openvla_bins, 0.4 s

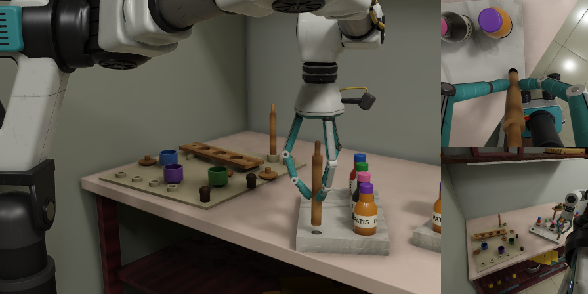R 172 83 1063, 2 96 26, -69 20 -70, 12, tips 0 -14 198, 10 6 199, -10 6 199. Base. Camera 467, -3 -97 -26

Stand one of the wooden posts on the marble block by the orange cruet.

129 128 129 128 128 128 14 128 128 128 128 128 128 128 128 128 128 128 128
